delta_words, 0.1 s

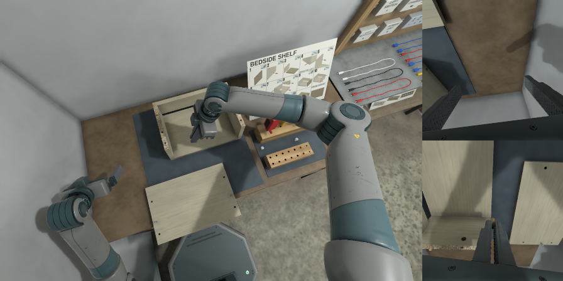R -65 761 292, -33 94 -13, 22 -6 -97, 6. L -405 772 151, -18 82 54, -95 0 -32, 128. Base. Camera 1810, 0 94 35, 100 0 0

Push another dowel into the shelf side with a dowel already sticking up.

R left 71 up 5 near 2 tipaway 2 ccw 4 tipright 1 close 6 L right 0 tipaway 0 B500500500
